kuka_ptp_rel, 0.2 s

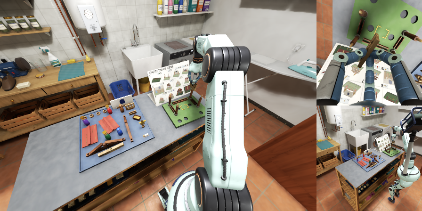R joints 36 36 61 -1 78 -112, 481 -362 247, -5 -6 -100, 22 97 -7, 4, tips 0 -14 148, 7 5 145, -6 5 146. Torso joints 292. Base. Camera 41 171 684, 60 -33 -73, -48 -87 0

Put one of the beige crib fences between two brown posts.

PTP_REL {A1 3.19, A2 3.17, A3 -2.30, A4 -0.10, A5 -1.02, A6 -9.52}
GRIP(0.0)
